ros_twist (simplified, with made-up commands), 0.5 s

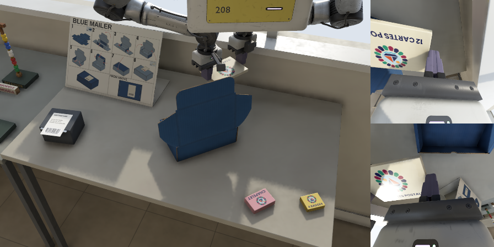R -166 -86 986, 1 -1 -100, 57 -82 1, 0. L -260 49 986, -1 1 -100, -56 83 1, 0. Base. Camera 922 -159 1778, -73 0 -69, 1 100 -2

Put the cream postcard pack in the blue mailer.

right_twist: {linear: {x: 0.000, y: 0.000, z: 0.000}, angular: {x: 0.00, y: 0.00, z: 0.00}}
right_gripper: {position: 0.000}
left_twist: {linear: {x: 0.000, y: 0.000, z: 0.000}, angular: {x: 0.00, y: 0.00, z: 0.00}}
left_gripper: {position: 0.000}
cmd_vel: {linear: {x: -0.035, y: -0.094}, angular: {z: 0.020}}
